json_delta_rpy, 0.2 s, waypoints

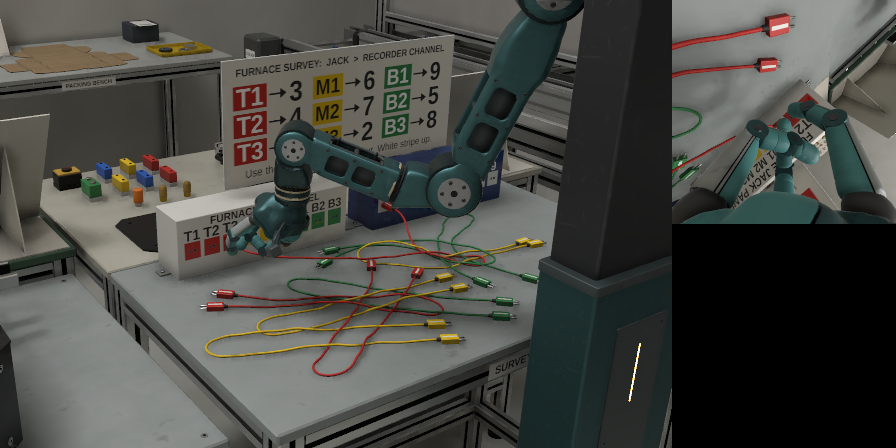R 414 343 86, 62 32 -72, 64 33 70, 22, tips 0 29 106, 12 7 152, -12 7 153. Base. Camera -836 1017 730, 76 -53 -39, -56 -82 3

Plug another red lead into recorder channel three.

{"arm": {"position": {"x": -11.9, "y": 16.7, "z": -15.4}, "rotation": {"roll": 0.0, "pitch": 0.0, "yaw": 13.9}, "thumb": {"thumb_x": 0.0, "thumb_y": 0.1, "thumb_z": 0.3}, "index": {"index_x": -0.5, "index_y": -0.3, "index_z": -0.3}, "middle": {"middle_x": 0.4, "middle_y": -0.5, "middle_z": -0.2}}}
